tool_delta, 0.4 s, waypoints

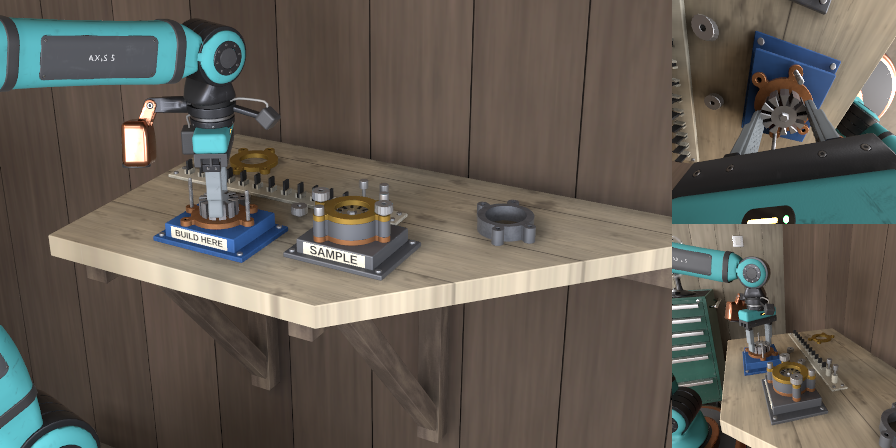R -186 653 1514, 0 100 0, 0 0 -100, 57. Camera 712, -1 42 91, 100 2 0

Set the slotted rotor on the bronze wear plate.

R500500500500500500512
